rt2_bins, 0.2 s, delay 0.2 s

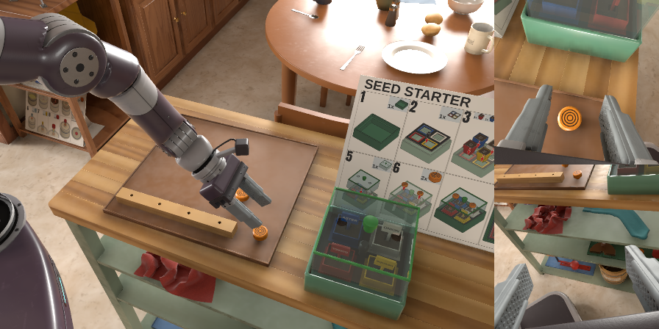R 290 -217 1024, 33 80 -50, 92 -40 -4, 94. L 491 213 938, 52 -48 -71, -68 -73 0, 49. Base. Camera 284 -286 1609, 25 66 -71, 92 -39 -4

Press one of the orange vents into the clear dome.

0 128 128 128 128 128 128 0 128 129 127 128 128 128 122 128 128 128
